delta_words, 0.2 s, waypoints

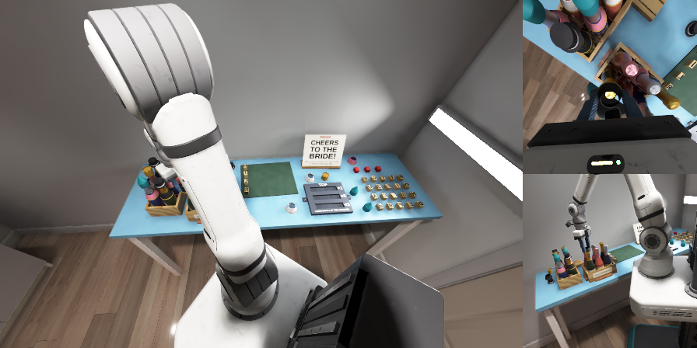R -282 552 435, 0 100 0, 69 0 72, 44. Base. Head -57 49. Camera 765, 0 75 66, 100 0 0

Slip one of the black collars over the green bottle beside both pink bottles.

R down 11 tipaway 0 close 1 B500500500 E501500
